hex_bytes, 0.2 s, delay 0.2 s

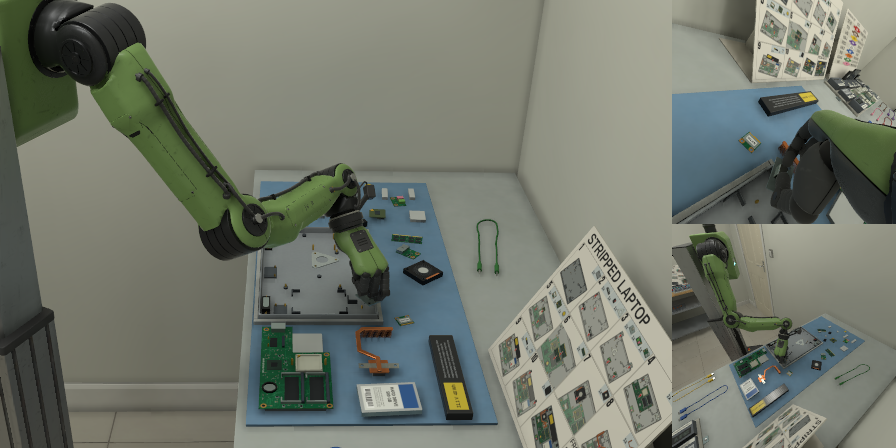R 95 924 1350, 1 100 2, 55 1 -83, 3, tips 18 33 107, 18 58 108, 6 45 65, -11 42 58. Base. Camera 978, 2 49 87, 100 -4 0

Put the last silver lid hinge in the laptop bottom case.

8147E18377D9817A2CFFF800800800800800800800800800800800800800800800
